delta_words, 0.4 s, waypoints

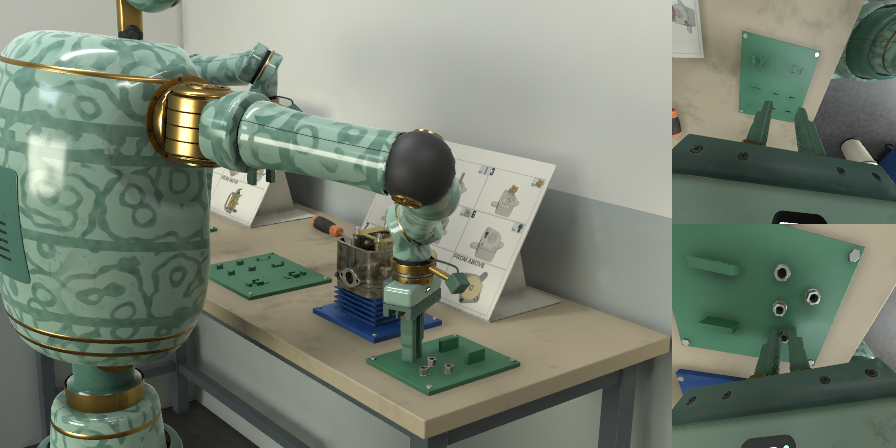R 122 585 1415, 1 100 1, -50 1 -87, 12. L -140 394 1813, -1 100 1, -81 0 -58, 30. Base. Camera 606, 0 26 97, 100 -1 0

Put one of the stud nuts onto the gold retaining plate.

R up 23 away 1 ccw 1 close 12 L right 0 tipaway 0 B500500500
